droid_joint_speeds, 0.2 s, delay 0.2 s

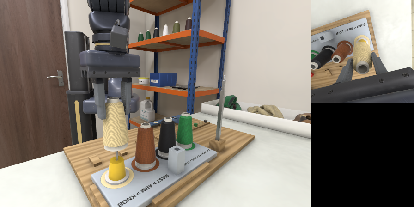R joints 86 56 47 0 77 -30, 104 -607 199, 0 0 -100, -83 -56 0, 45. Torso joints 546. Base. Camera 150 -935 284, 13 97 -21, 99 -13 2

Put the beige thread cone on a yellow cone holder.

[-0.02, 0.06, 0.04, -0.04, -0.10, 0.04, 0.64, 0.000, 0.000, 0.000, 0.00]
